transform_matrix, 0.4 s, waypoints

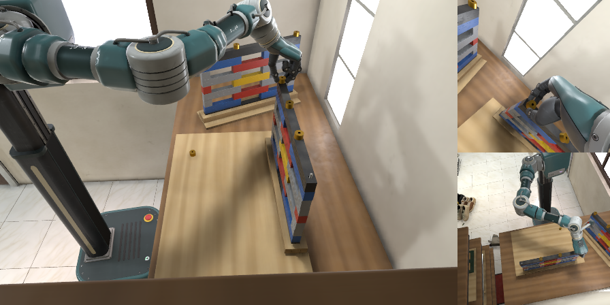R 693 -59 298, -1 0 -100, 100 7 -1, 14, tips 15 33 124, 23 62 125, 5 62 125, -10 40 59, -21 39 54. Base. Camera 417 -797 743, 11 71 -70, 99 -17 -2
matrix: -0.071 0.997 -0.012 0.693 0.997 0.071 0.002 -0.059 0.003 -0.012 -1.000 0.298; gripper: 0.014; thumb: 0.015 0.033 0.124; index: 0.023 0.062 0.125; middle: 0.005 0.062 0.125; ring: -0.010 0.040 0.059; little: -0.021 0.039 0.054
base: 0.000 0.000 0.000

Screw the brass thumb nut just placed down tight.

matrix: 0.740 0.673 -0.004 0.693 0.673 -0.740 0.002 -0.058 -0.002 -0.004 -1.000 0.298; gripper: 0.000; thumb: 0.017 0.047 0.119; index: 0.022 0.055 0.123; middle: 0.005 0.053 0.121; ring: -0.011 0.041 0.057; little: -0.021 0.040 0.052
